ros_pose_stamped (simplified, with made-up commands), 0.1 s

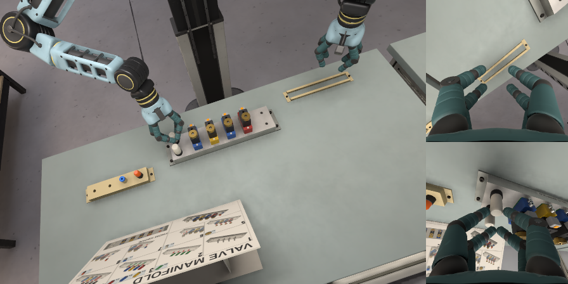R 433 -214 96, 41 14 -90, -33 94 0, 20, tips 19 -19 131, 19 18 131, -19 6 128, -19 -9 129. L 414 299 172, 1 0 -100, -67 -74 0, 35, tips 18 26 131, 19 -26 131, -19 -26 131, -19 26 131. Base. Camera 834 -110 763, -45 1 -89, 29 95 -14
right_pose: {position: {x: 0.4326, y: -0.2135, z: 0.0964}, orientation: {x: -0.163, y: 0.961, z: 0.035, w: 0.219}}
right_gripper: {position: 0.0202}
right_thumb: {thumb_x: 0.0190, thumb_y: -0.0187, thumb_z: 0.1313}
right_index: {index_x: 0.0186, index_y: 0.0178, index_z: 0.1312}
right_middle: {middle_x: -0.0186, middle_y: 0.0064, middle_z: 0.1282}
right_ring: {ring_x: -0.0186, ring_y: -0.0090, ring_z: 0.1287}
left_pose: {position: {x: 0.4143, y: 0.2991, z: 0.1725}, orientation: {x: -0.933, y: 0.361, z: -0.003, w: 0.001}}
left_gripper: {position: 0.0354}
left_thumb: {thumb_x: 0.0184, thumb_y: 0.0259, thumb_z: 0.1309}
left_index: {index_x: 0.0186, index_y: -0.0257, index_z: 0.1310}
left_middle: {middle_x: -0.0186, middle_y: -0.0259, middle_z: 0.1311}
left_ring: {ring_x: -0.0186, ring_y: 0.0255, ring_z: 0.1307}
base: {forward: 0.0000, left: 0.0000, turn_left: 0.000}

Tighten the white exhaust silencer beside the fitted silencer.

right_pose: {position: {x: 0.4296, y: -0.2074, z: 0.0978}, orientation: {x: -0.422, y: 0.879, z: 0.094, w: 0.200}}
right_gripper: {position: 0.0344}
right_thumb: {thumb_x: 0.0190, thumb_y: -0.0267, thumb_z: 0.1312}
right_index: {index_x: 0.0186, index_y: 0.0268, index_z: 0.1312}
right_middle: {middle_x: -0.0186, middle_y: 0.0204, middle_z: 0.1302}
right_ring: {ring_x: -0.0186, ring_y: -0.0210, ring_z: 0.1307}
left_pose: {position: {x: 0.4141, y: 0.2989, z: 0.1726}, orientation: {x: -0.933, y: 0.361, z: -0.004, w: 0.001}}
left_gripper: {position: 0.0355}
left_thumb: {thumb_x: 0.0182, thumb_y: 0.0256, thumb_z: 0.1311}
left_index: {index_x: 0.0186, index_y: -0.0264, index_z: 0.1306}
left_middle: {middle_x: -0.0186, middle_y: -0.0261, middle_z: 0.1311}
left_ring: {ring_x: -0.0186, ring_y: 0.0254, ring_z: 0.1306}
base: {forward: -0.0001, left: -0.0001, turn_left: 0.000}
